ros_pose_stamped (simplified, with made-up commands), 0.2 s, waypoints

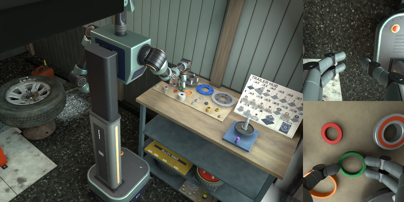R 604 -147 855, 0 0 -100, 69 72 0, 41, tips 0 -32 130, 12 26 131, -12 26 131. L 105 331 593, -2 12 -99, -8 -99 -12, 30, tips 0 24 145, 12 -23 147, -12 -23 147. Base. Camera -916 -923 2028, 64 45 -62, 61 -79 6
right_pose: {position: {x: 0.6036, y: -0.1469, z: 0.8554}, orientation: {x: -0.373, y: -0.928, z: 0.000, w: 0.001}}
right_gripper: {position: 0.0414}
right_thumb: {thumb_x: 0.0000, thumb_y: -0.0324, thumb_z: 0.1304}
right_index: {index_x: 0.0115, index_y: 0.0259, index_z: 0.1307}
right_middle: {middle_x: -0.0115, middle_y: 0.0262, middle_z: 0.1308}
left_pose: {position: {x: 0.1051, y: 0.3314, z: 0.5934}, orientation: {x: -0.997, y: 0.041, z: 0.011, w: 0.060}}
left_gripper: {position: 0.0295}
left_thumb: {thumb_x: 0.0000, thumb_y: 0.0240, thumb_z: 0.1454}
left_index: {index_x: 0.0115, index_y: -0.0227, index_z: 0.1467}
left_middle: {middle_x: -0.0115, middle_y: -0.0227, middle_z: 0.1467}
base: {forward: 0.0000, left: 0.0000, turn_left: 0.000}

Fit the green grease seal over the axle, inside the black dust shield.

right_pose: {position: {x: 0.6039, y: -0.1469, z: 0.8902}, orientation: {x: -0.373, y: -0.928, z: -0.001, w: 0.001}}
right_gripper: {position: 0.0266}
right_thumb: {thumb_x: 0.0000, thumb_y: -0.0185, thumb_z: 0.1244}
right_index: {index_x: 0.0115, index_y: 0.0153, index_z: 0.1267}
right_middle: {middle_x: -0.0115, middle_y: 0.0152, middle_z: 0.1258}
left_pose: {position: {x: 0.1051, y: 0.3316, z: 0.5933}, orientation: {x: -0.997, y: 0.041, z: 0.011, w: 0.060}}
left_gripper: {position: 0.0297}
left_thumb: {thumb_x: 0.0000, thumb_y: 0.0243, thumb_z: 0.1455}
left_index: {index_x: 0.0115, index_y: -0.0230, index_z: 0.1468}
left_middle: {middle_x: -0.0115, middle_y: -0.0230, middle_z: 0.1468}
base: {forward: 0.0000, left: 0.0002, turn_left: 0.000}
